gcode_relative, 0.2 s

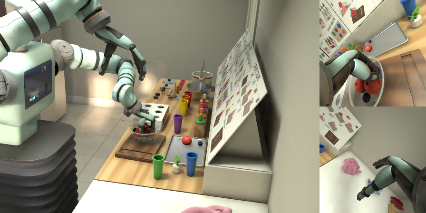R 480 -290 463, 0 0 -100, 100 0 0, 81, tips 13 -10 103, 18 89 104, 3 90 105. L 439 198 68, -1 0 -100, -89 -45 1, 7, tips 12 -24 105, 13 -53 106, 6 -36 58. Base. Camera 717 -1072 697, -17 92 -36, 98 19 3

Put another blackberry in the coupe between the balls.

T2 G91 G1 X-0.3 Y-0.3 Z-2.7 A0.0 B0.0 C0.0 S0.0
